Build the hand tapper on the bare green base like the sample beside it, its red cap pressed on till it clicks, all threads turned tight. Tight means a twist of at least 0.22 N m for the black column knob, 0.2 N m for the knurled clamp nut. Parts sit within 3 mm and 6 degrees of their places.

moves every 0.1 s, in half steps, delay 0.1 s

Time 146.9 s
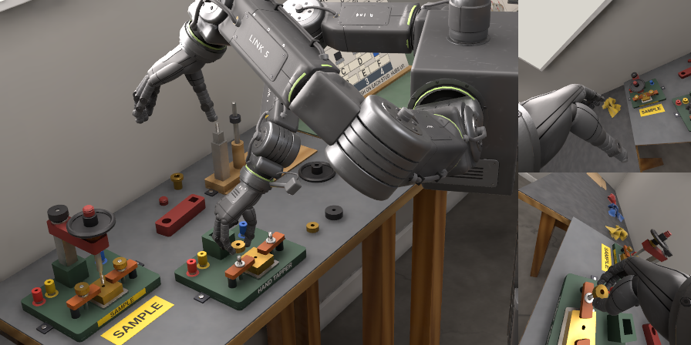C529 R475724582501600500409501459019t513523604i520555606m505555605r491536547l482535543e514648658 L461630532500600500596500472081t513510603i518411604m503410605r489410602l476412586e524614469

hold
hold
hold
hold
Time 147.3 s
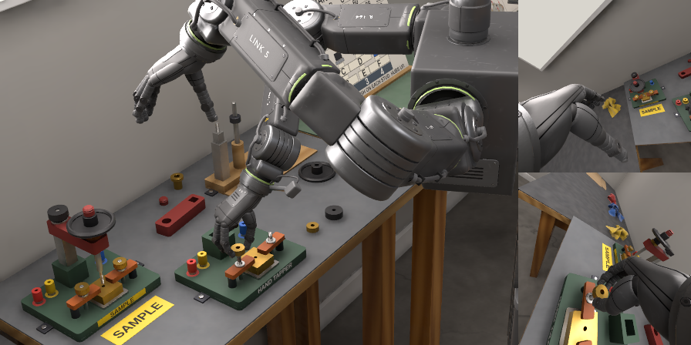C529 R474725582500600500409500459019t513523604i520555606m505555605r491536547l482535543e514649658 L461630532500600500596500472081t513510603i518411604m503410605r489410602l476412586e524614468

hold
hold
hold
R504500501
hold
hold
R502500501
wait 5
R500502503
R500504503
R500506503
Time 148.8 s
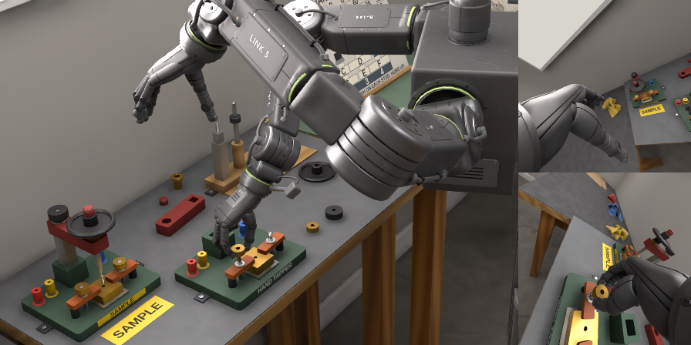C529 R474725582500600500409500459019t513523604i520555606m505555605r491536547l482535543e514650658 L461630532500600500596500472081t513510603i518411604m503410605r489410602l476412586e524614468

R503506502
R503506502
R503508502
R502510501t501516495i498492497m500494498
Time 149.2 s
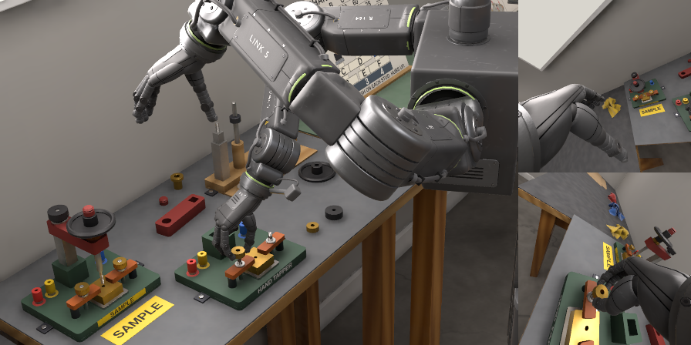C529 R474727582501600500409500459019t513523604i520555606m505555605r491536547l482535543e514651658 L461630532500600500596500472081t513510603i518411604m503410605r489410602l476412586e524614468

R502512501
R502512501
R502512501
R502512501
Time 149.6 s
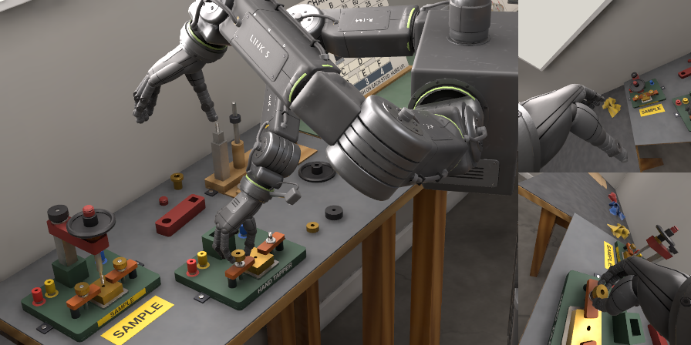C529 R474729582500600500409500459019t513523604i520555605m505555605r491536547l482535543e514652658 L461630532500600500596500472081t513510603i518411604m503410605r489410602l476412586e524614468

R502512501
R502498501
hold
hold
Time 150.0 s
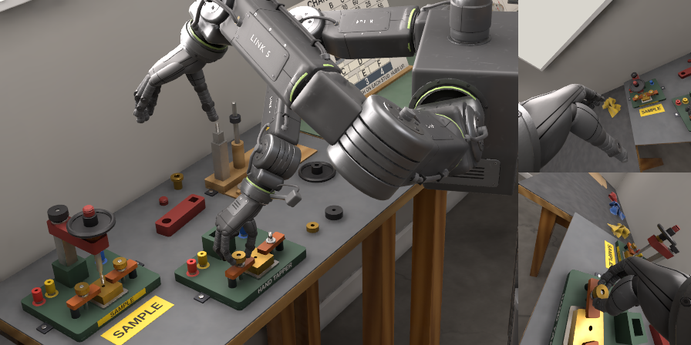C529 R474729582500600500409500459019t513523604i520555605m505555605r491536547l482535543e514653658 L461630532500600500596500472081t513510603i518411604m503410605r489410602l476412586e524614469

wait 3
Rt501513496i499494498m500495498
Rt500506499i500497500m500498500
Rt500499500i500501500m500501500
Rt500499500i500501500
Rt500499500i500502500m500502500
Rt500498500i500502500m500503500
Rt500496500i500505500m500505500
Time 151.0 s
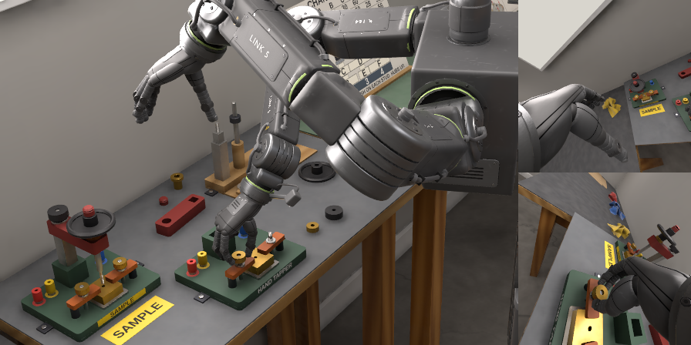C529 R474729582500600500409500459023t513520605i520556605m505556605r491536547l482535543e514653658 L461630532500600500596500472081t513510603i518411604m503410605r489410602l476412586e524614468

Rt500495500i500505500m500505500r500499504l500499503
Rt500497500m500504500r500499503
Ri500502500r500499506l500499505
hold
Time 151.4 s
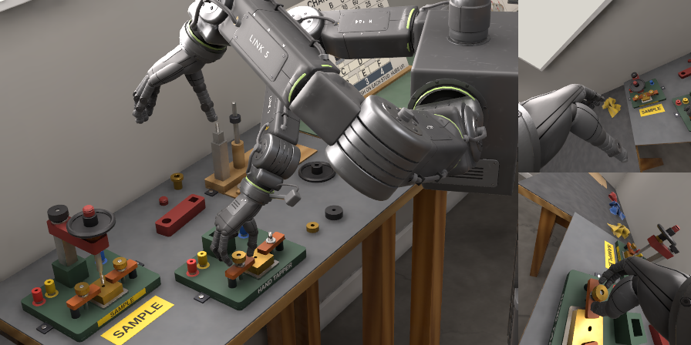C529 R474729582500600500409500459033t512516605i520561605m505562605r491535550l482534545e514653658 L461630532500600500596500472081t513510603i518411604m503410605r489410602l476412586e524614468

R496498499r500499504l501499503
R489498494r500500502
R486498482
R487498470l500500501
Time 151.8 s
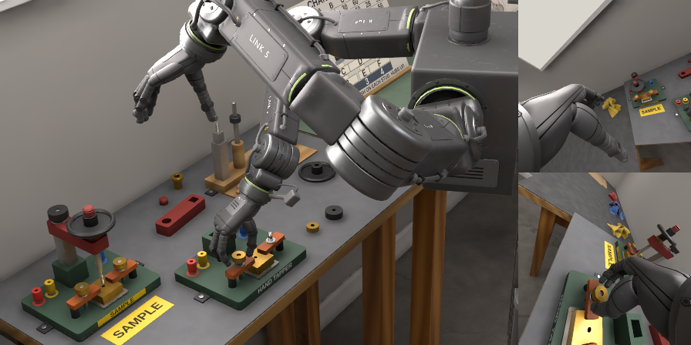C529 R473729582500600500409500459034t512516605i520562605m505562605r492534555l482533549e514653657 L461630532500600500596500472081t513510603i518411604m503410605r489410602l476412586e524614468

R481498465
R469498469t502505500
R459500484t502509499
R455500503t500513499
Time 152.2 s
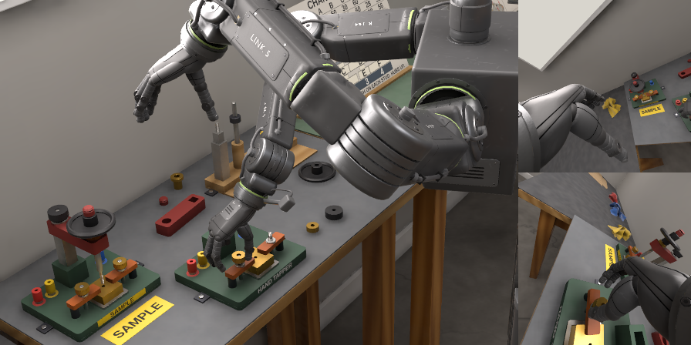C529 R471729577501600500409501459043t513507605i520562605m505562605r492534555l482533550e512654653 L461630532500600500596500472081t513510603i518411604m503410605r489410602l476412586e524614468

R465500529t497514499e501492506
R481498548500500503500t494510499
R508498549t494505499
R533498535t497499500
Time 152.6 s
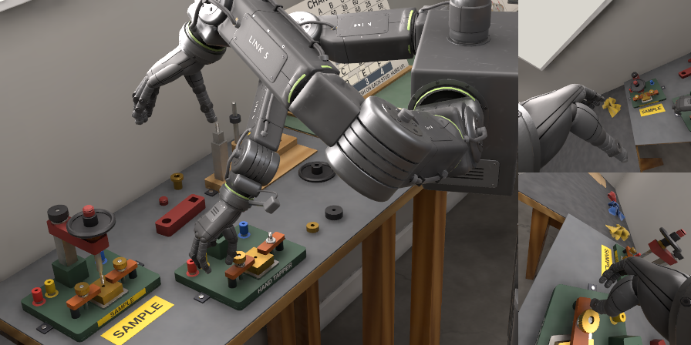C529 R464729579501600500409501460029t514521604i520562605m505562605r492534555l482533550e512653652 L460630532500600500596500472081t513510603i518411604m503410605r489410602l476412586e524614469

R547498511t500495501
R547500491
R535500474t503493501
R519500462t505494501
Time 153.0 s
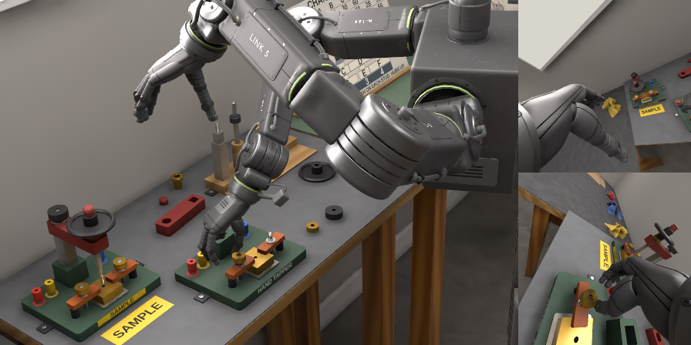C529 R469729583500600500409500460029t508520604i520562605m505562605r492534555l482533550e514653657 L461630532500600500596500472081t513510603i518411604m503410605r489410602l476412586e524614468

R497500458t508497501e488502460
R475500463t509502500
R461500482t508507500
R455500503t504510499
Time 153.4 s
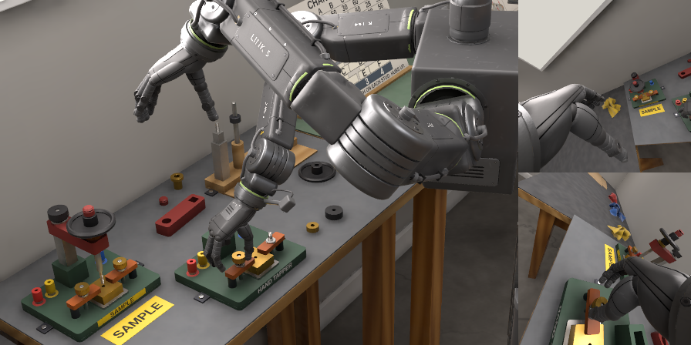C529 R471729577500600500409500459043t513507605i520562605m505562605r492534555l482533550e512654653 L461630532500600500596500472081t513510603i518411604m503410605r489410602l476412586e524614468

R465498529t499511499
R482498547t496508499
R508498549t495504500
R532500537t493500501
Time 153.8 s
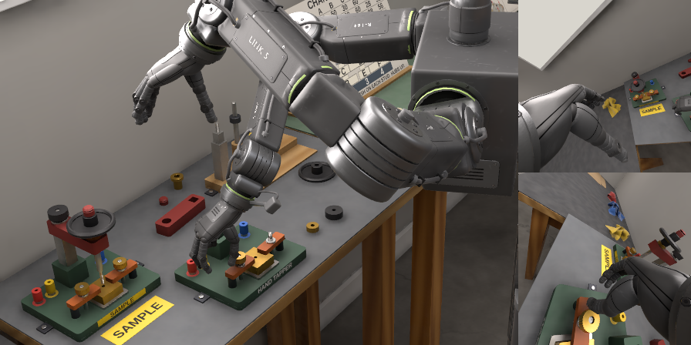C529 R465729578500600500409500460030t521520604i520562605m505562605r492534555l482533550e512653652 L460630532500600500596500472081t513510603i518411604m503410605r489410602l476412586e524614469

R545500514t492496501
R550502493t493491501e502502507
R538502474t497487502e495500486
R522502461t502486502
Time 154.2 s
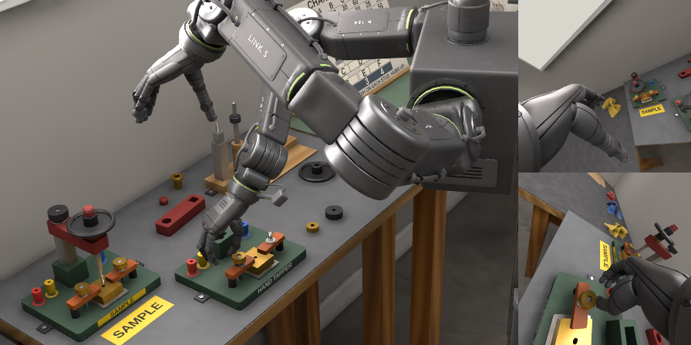C529 R469729583500600500408500460023t508526602i520562605m505562605r492534555l482533550e514653657 L460630532500600500596500472081t513510603i518411604m503410605r489410602l476412586e524614468

R498500456t507489502
R476500462t511496502
R463500479t514504501
R456500502t512512501
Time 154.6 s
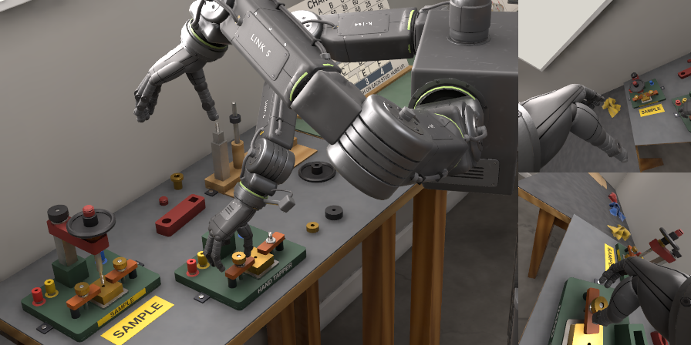C529 R471729577500600500409500459048t506502604i520562605m505562605r492534555l482533550e512654653 L461630532500600500596500472081t513510603i518411604m503410605r489410602l476412586e524615468

R463500525t506517500
R478500546t499518500
R504500548t493516499
R527500541t488510499
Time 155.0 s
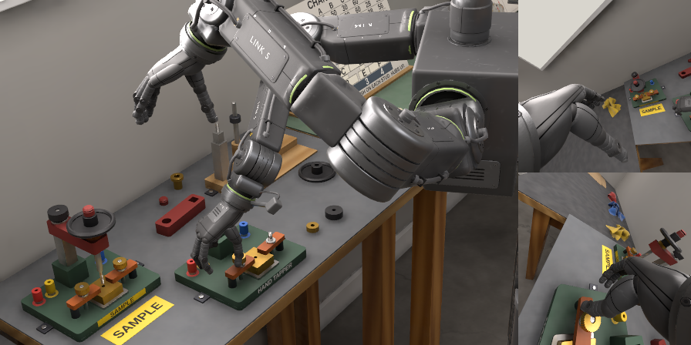C529 R465729578500600500409500460036t527514604i520562605m505562605r492534555l482533550e512654652 L461630531500600501596500472081t513510603i518411604m503410605r489410602l476412586e524614469

R544500518t489501500e507496523
R551500496t491494501
R539500475t494488503
R525502461t499483504
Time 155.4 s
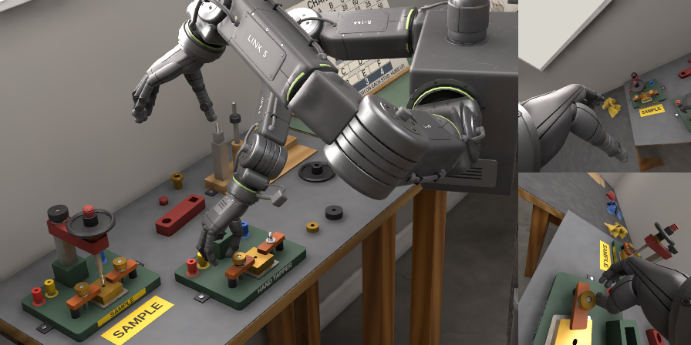C529 R469729583499600500408499460018t511532601i520562605m505562605r492534555l482533550e514653657 L460630533500600500596500472081t513510603i518411604m503410605r489410602l476412586e524614469

R503500457t504480504
R485502461t508478504
R474502475t514479504
R470502493t519482504
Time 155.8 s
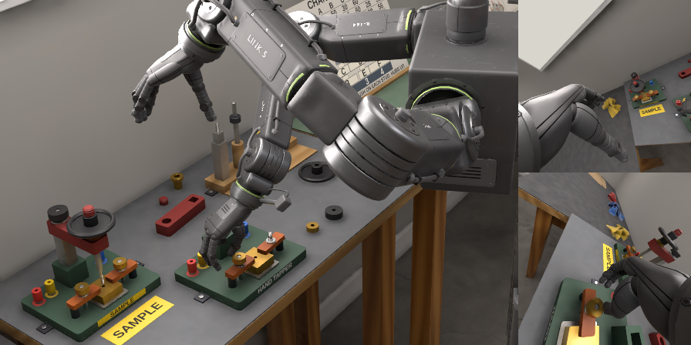C529 R469729578499600501409500459027t495523601i520562605m505562605r492534555l482533550e512654653 L460630533500600500596500472081t513510603i518411604m503410605r489410602l476412586e524615468

R477502517t524487504
R489504537t525492503e506494522
R512504540t527497501
R535504530t523498500
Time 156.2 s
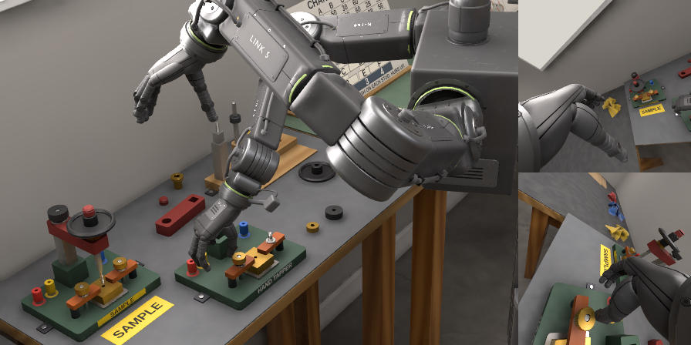C529 R464729579500600501409500459040t506510604i520562605m505562605r492534555l482533550e512653653 L461630532500600500596500472081t513510603i518411604m503410605r489410602l476412586e525615468

R550504510t518497499
R556504490t515494500
R541500469t514495500
R521500456t511501500
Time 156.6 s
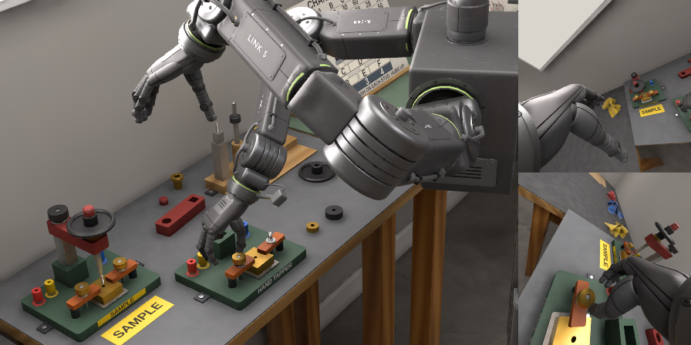C529 R469730583500600500409500459041t517509605i520562605m505562605r492534555l482533550e514653657 L460630533500600500596500472081t513510603i518411604m503410605r489410602l476412586e524615468

R492500458t495505500
R471502468t487506500
R461500488t487505500
R461498508t491503500e495492486
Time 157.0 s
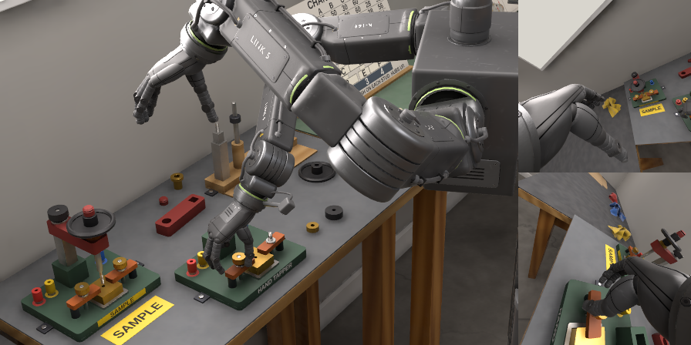C529 R470730576500600500409500459037t521513605i520562605m505562605r492534555l482533550e512655653 L461630531500600500596500472081t513510603i518411604m503410605r489410602l476412586e524614468

R470496530t494503500
R484498548t492502500
R508500549t491500500
R531500539t492497500
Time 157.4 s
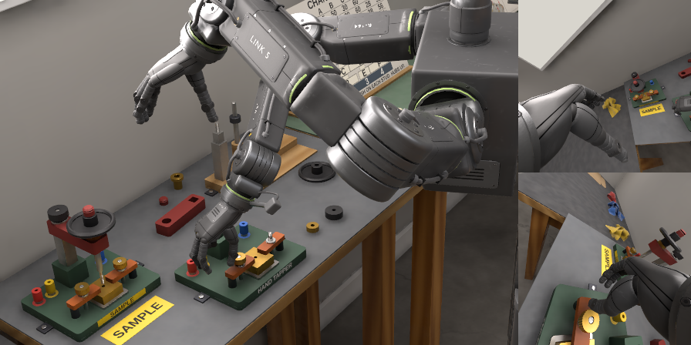C529 R465730578500600500408500460030t517520604i520562605m505562605r492534555l482533550e512654652 L461630532500600500596500472081t513510603i518411604m503410605r489410602l476412586e524614469

R546500515t495495500
R550498493t499497500
R544502488t502498500
R536504495t504499500
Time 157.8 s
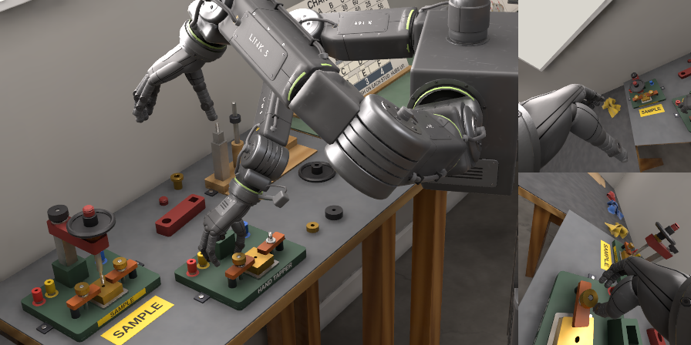C529 R470730583500600500409500460034t508516604i520562605m505562605r492534555l482533550e514654657 L461630533500600500596500472081t513510603i518411604m503410605r489410602l476412586e524615469

R526506499t507500500
Rt505501500
R508500503t502501500
hold
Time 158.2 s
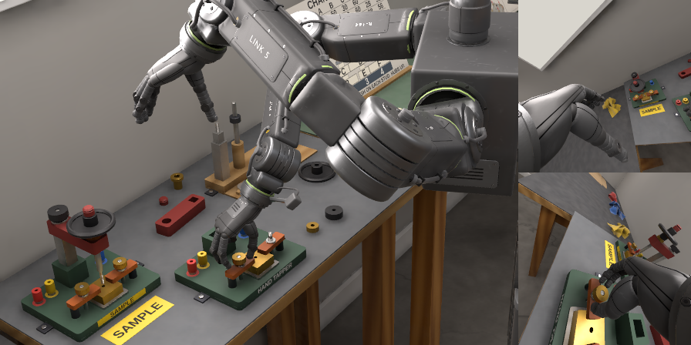C529 R474731582500600500409500460034t513516604i520562605m505562605r492534555l482533550e514656658 L461630532500600500596500472081t513510603i518411604m503410605r489410602l476412586e524615469

Rt499500500
hold
R500498500
R492496497
R486494489
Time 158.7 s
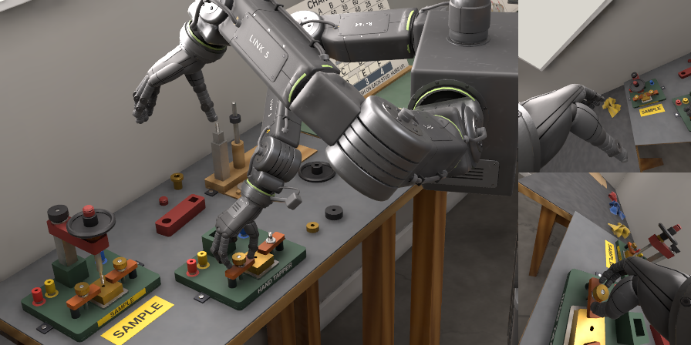C529 R474731582500600500409500460034t513516604i520562605m505562605r492534555l482533550e514655658 L461630532500600500596500472081t513510603i518411604m503410605r489410602l476412586e524615469

R485496476e489492469
R484496468e488496463
R475498466t501503500
R464498475t503508500
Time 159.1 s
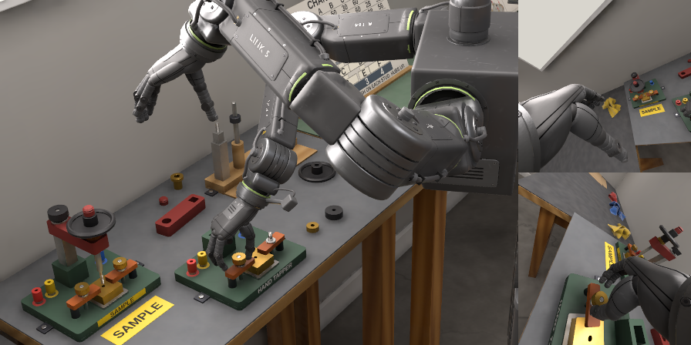C529 R472730579500600500409500459040t510510605i520562605m505562605r492534555l482533550e513655655 L461630532500600500596500472081t513510603i518411604m503410605r489410602l476412586e524614469

R455498493t502512500
R458500516t499514499
R471500541t495513499
R494500551t494507499
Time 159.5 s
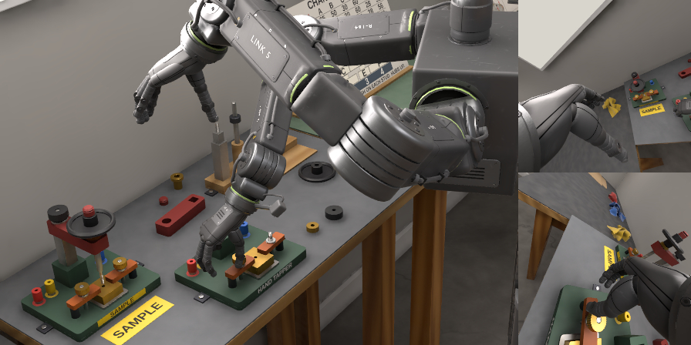C529 R466730576500600500409500460034t518516605i520562605m505562605r492534555l482533550e512655651 L461630531500600500596500472081t513510603i518411604m503410605r489410602l476412586e524614468

R523498543t496503499
R541498522t499496500e508494526
R550498500t500494501
R542500482t501493501
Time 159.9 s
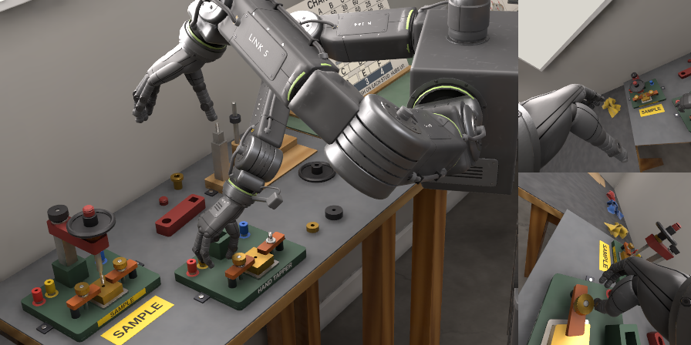C529 R467730583500600500409500460028t511522603i520562605m505562605r492534555l482533550e514654657 L461630533500600500596500472081t513510603i518411604m503410605r489410602l476412586e524614468

R528500466t504492501
R509500459t507494501
R486498459t509499501
R466498472t509505500
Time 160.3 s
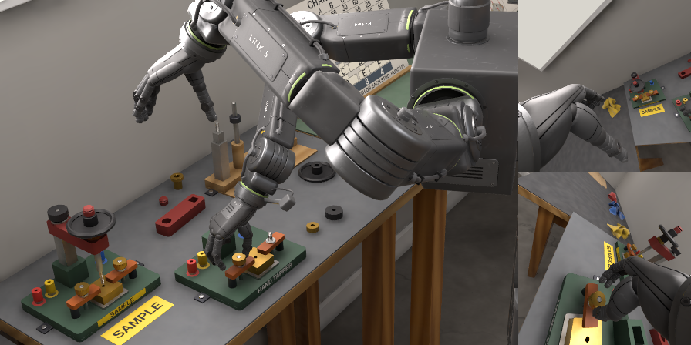C529 R472730580500600500409500459041t507509604i520562605m505562605r492534555l482533550e513655655 L461630532500600500596500472081t513510603i518411604m503410605r489410602l476412586e524615468

R456500492t506510500
R452500516t502512499
R457500540t498511499
R473498555e507488528
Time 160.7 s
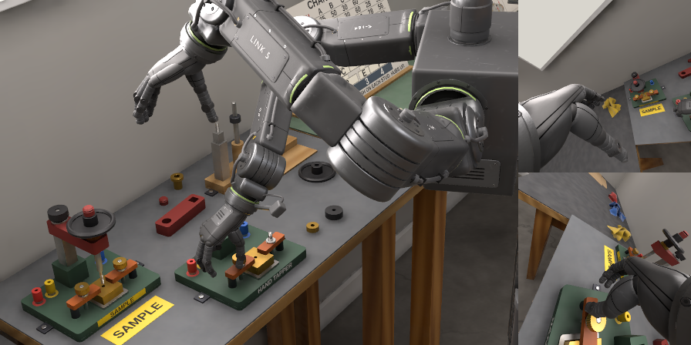C529 R466730576500600500409500459036t520514605i520562605m505562605r492534555l482533550e512655651 L461630531500600501596500472081t513510603i518411604m503410605r489410602l476412586e524614468

R504498551t495502500
R533496535t495498501
R552498514
R554500496t498497500
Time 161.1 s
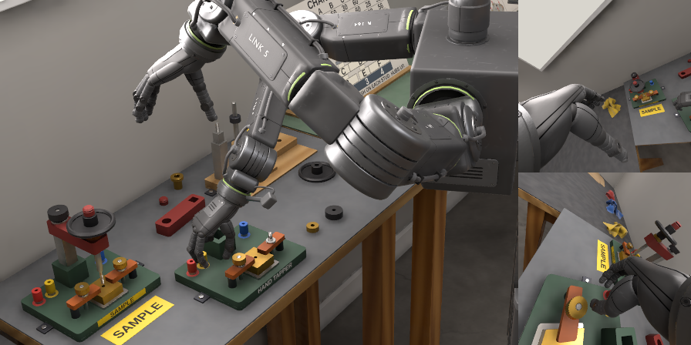C529 R464730584500600500409500459031t514519604i520562605m505562605r492534555l482533550e513654656 L461630532500600500596500472081t513510603i518411604m503410605r489410602l476412586e524614469

R543500483
R531500473
R516500462
R500498457t504501500e488504460
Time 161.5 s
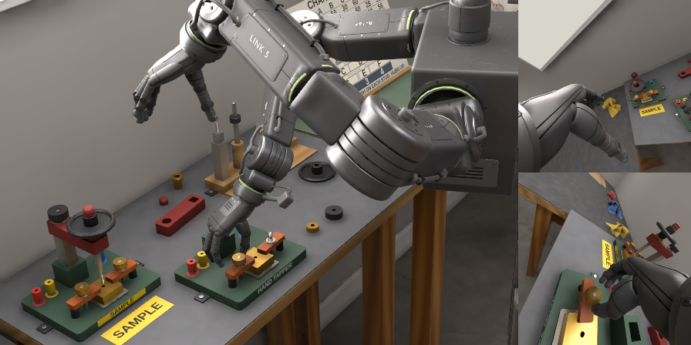C529 R471730583500600500409500460035t509515604i520562605m505562605r492534555l482533550e514655658 L461630532500600500596500472081t513510603i518411604m503410605r489410602l476412586e524614468

R480498460t505504500e485498453
R465498470t506508500
R454498490t505512500
R451498515t501514500
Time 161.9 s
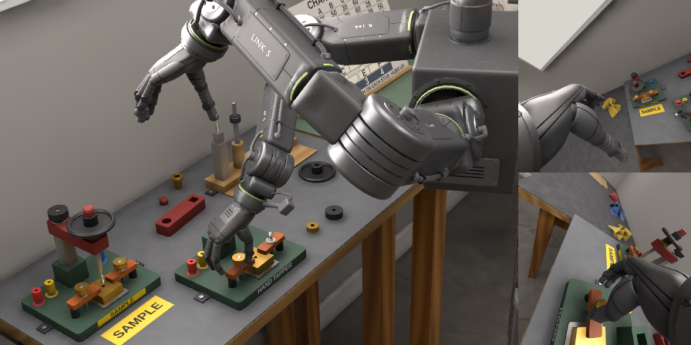C529 R470731576500600500409500459043t515507605i520562605m505562605r492534555l482533550e512655652 L461630532500600500596500472081t513510603i518411604m503410605r489410602l476412586e524614468

R456498542t497512499
R473498555t495507499
R504496551t497500500
R535496534t498495500
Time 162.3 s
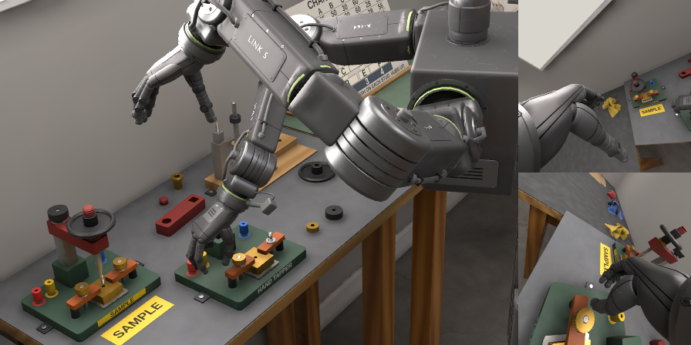C529 R463731580500600500409500460028t515521604i520562605m505562605r492534555l482533550e512655653 L460630532500600500596500472081t513510603i518411604m503410605r489410602l476412586e524614469

R550498513
R554498496t499496500e505500514
R543500483
R535500481
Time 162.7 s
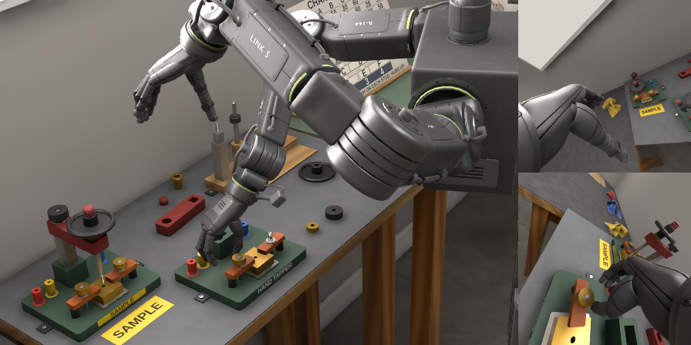C529 R468730584500600500409500460033t512517604i520562605m505562605r492534555l482533550e514655658 L461630532500600500596500472081t513510603i518411604m503410605r489410602l476412586e524614468

R530502487
R526504495t504501501
Rt504501501
R510502503t502501500
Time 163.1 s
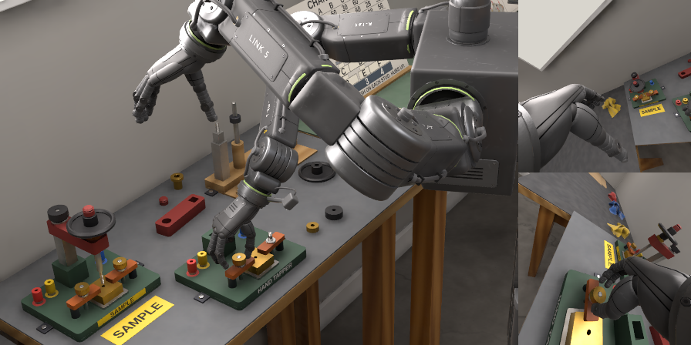C529 R473731582500600500409500460035t512515604i520562605m505562605r492534555l482533550e514656658 L461630532500600500596500472081t513510603i518411604m503410605r489410602l476412586e524615469

Rt500501500
Rt499500500
Rt499500500
Rt499502500i500499500m500498500
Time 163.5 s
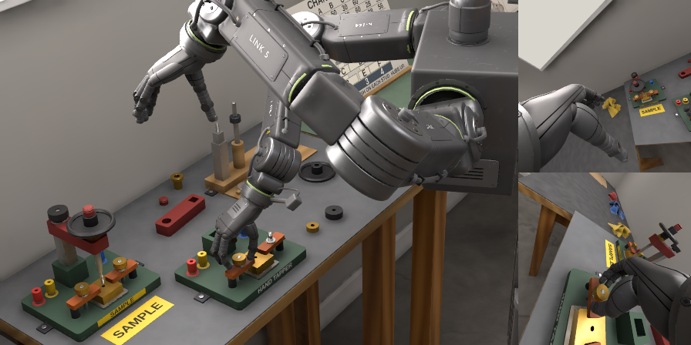C529 R474731582500600500409500460034t513516605i520562605m505562605r492534555l482533550e514656658 L461630532500600500596500472081t513510603i518411604m503410605r489410602l476412586e524614469

Rt500506500i500495500m500495500
R504496501m500495500
R504496501500510500500t500505500i500495500m500495500
R502496501500524500500t500501500i500495500m500495500
R502498501500536500500i500495500m500495500
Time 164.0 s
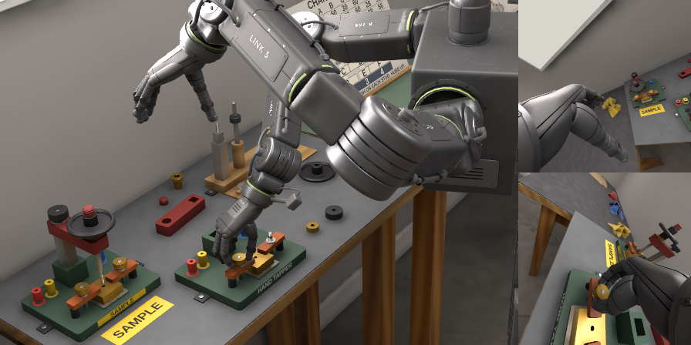C529 R474731582500600500408500460024t513521605i520557605m505557605r492534555l482533550e514656658 L461630532500600500596500472081t513510603i518411604m503410605r489410602l476412586e524614469

R503498500500542500500i500499500m500497500e496518479
R504500501500544500500t501513497i499497499m500496498l500500499
R503500502500546500500t503525492i498491497m499491496r500500498l501500498
R503500502500546500500t505534485i498485494m499485492e493514470
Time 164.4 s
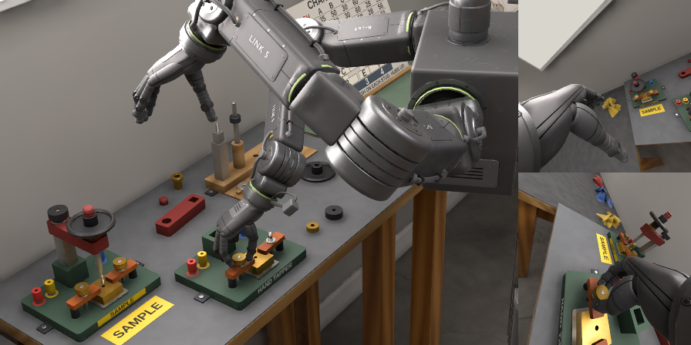C529 R474731582500600500402500480021t512521605i520555605m506555606r492534555l482533550e514659656 L461630532500600500596500472081t513510603i518411604m503410605r489410602l476412586e524614468

R502498501500544500500t505532486r500500498l501500498
R502498501500544500500i498484494m499484492r500500498l501500498e491504466
R502498501500544500500t505532486m499484493r500500498e488488460
R502498501500544500500t506532486r500500498l500500498e487482455
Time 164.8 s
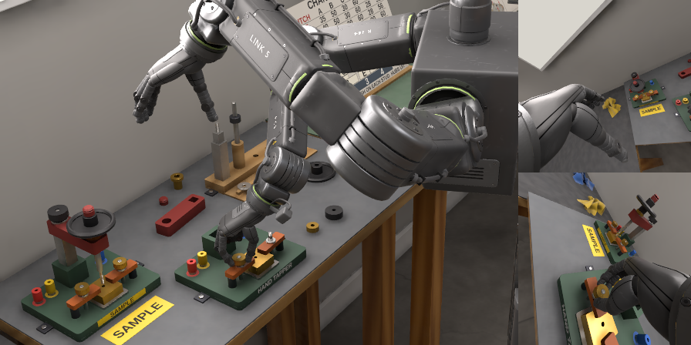C529 R474731582500600500400500504018t511524604i521554605m505554605r492534553l483533547e513661651 L461630532500600500596500472081t513510603i518411604m503410605r489410602l476412586e524614469

R502498501502544501500e488484456
R502498501502544501500t508532485r500500498l500500498e488478450
R502498501500544500500e487466445
R502498501500538500500r500500498l500501498e489464452
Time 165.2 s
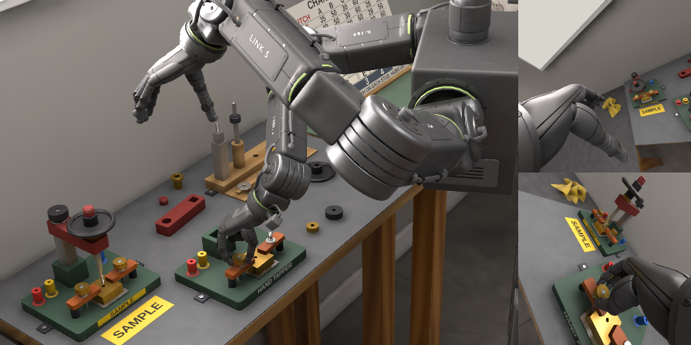C529 R474731582500600500404500528017t510524604i521553605m504554605r492534551l482533545e511658645 L461630532500600500596500472081t513510603i518411604m503410605r489410602l476412586e524614469

R502498501500530500500e492468458
R502498501502522501500e495478466
R500498503500518500500r500501499l500501499e497480475
R500498503500516500500
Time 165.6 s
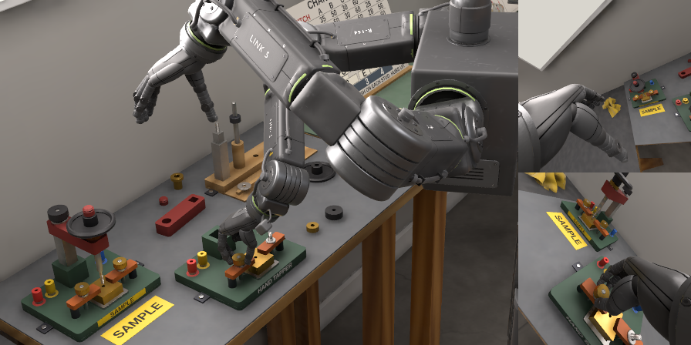C529 R474731582500600500411500545017t510524604i521553605m504554605r492534549l482534544e509653638 L461630532500600500596500472081t513510603i518411604m503410605r489410602l476412586e524614469

R500498503499514502500e497486478
R500498503500514500500t510532485r500501499l500501500
R500498503500516500500e498486476
R502498501500516500500e500484477
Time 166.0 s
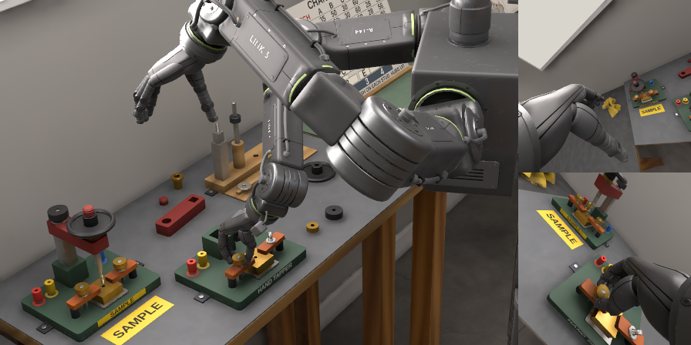C529 R474731582500600500415500552017t509524604i521553605m504554605r492535548l482535543e509651635 L461630532500600500596500472081t513510603i518411604m503410605r489410602l476412586e524615469

R502498501500516500500
R502498501500514500500e500486480
R502498501500514500500
R502498501500516500500t511532485i496484494r499501499e500488477
